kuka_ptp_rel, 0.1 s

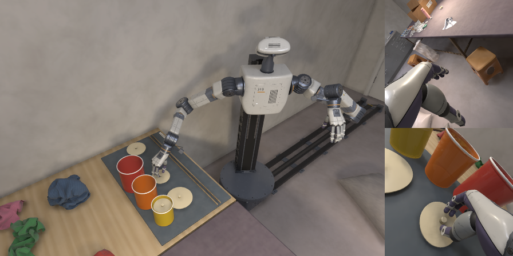R joints -29 52 29 96 31 -53 41, 396 -662 45, 7 -7 -99, 71 -70 10, 27, tips 15 26 125, 23 68 125, 6 68 125, -10 40 66, -21 39 60. L joints 55 53 -23 135 64 -113 53, 441 250 342, 0 0 -100, -100 0 0, 96, tips 15 12 123, 21 -106 124, 4 -106 125, -13 -107 122, -28 -104 102. Torso joints 681. Base. Camera 1499 -494 1253, -78 2 -62, 4 100 -2

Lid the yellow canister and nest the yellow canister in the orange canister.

R: PTP_REL {A1 0.05, A2 0.04, A3 -0.06, A4 -0.07, A5 0.02, A6 0.02, A7 0.01}
L: PTP_REL {A1 0.05, A2 -0.05, A3 -0.07, A4 -0.05, A5 -0.04, A6 -0.02, A7 -0.01}
